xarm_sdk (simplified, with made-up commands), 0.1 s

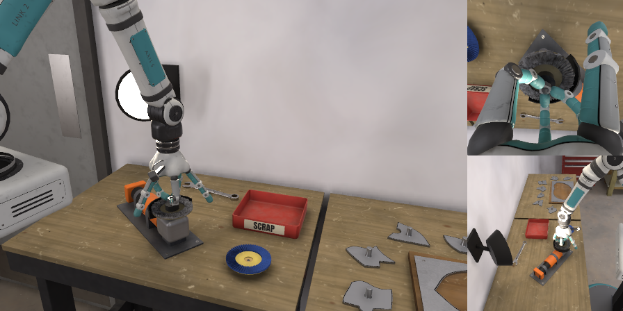R 471 -77 989, 0 0 -100, 59 81 0, 16, tips 0 -15 132, 96 -31 142, 10 13 132, -11 14 132, -97 -32 142. Base. Camera -221 -682 1480, 80 47 -37, 51 -86 0
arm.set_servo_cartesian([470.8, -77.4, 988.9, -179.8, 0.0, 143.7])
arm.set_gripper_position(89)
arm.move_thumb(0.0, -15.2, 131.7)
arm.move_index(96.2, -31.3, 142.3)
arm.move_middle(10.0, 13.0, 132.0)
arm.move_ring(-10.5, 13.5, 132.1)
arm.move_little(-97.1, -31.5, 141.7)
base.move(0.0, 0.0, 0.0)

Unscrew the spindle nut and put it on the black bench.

arm.set_servo_cartesian([470.8, -76.9, 989.1, -179.8, -0.1, 169.2])
arm.set_gripper_position(8)
arm.move_thumb(0.0, -11.4, 129.3)
arm.move_index(95.9, -31.2, 142.5)
arm.move_middle(6.9, 9.7, 129.0)
arm.move_ring(-6.8, 10.7, 129.8)
arm.move_little(-97.2, -31.6, 141.7)
